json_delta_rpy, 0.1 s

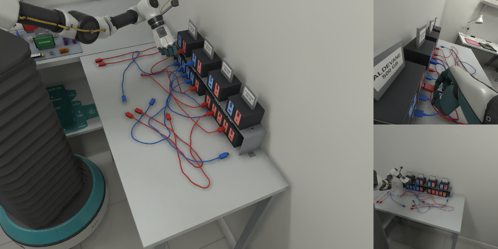R 553 -449 107, 24 -30 -93, -70 -71 5, 0, tips 14 37 107, 20 52 109, 7 45 63, -10 43 56, -22 42 51. Base. Camera -350 -954 825, 60 28 -75, 48 -87 6

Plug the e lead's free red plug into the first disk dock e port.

{"arm": {"position": {"x": -0.7, "y": 0.4, "z": 2.5}}}
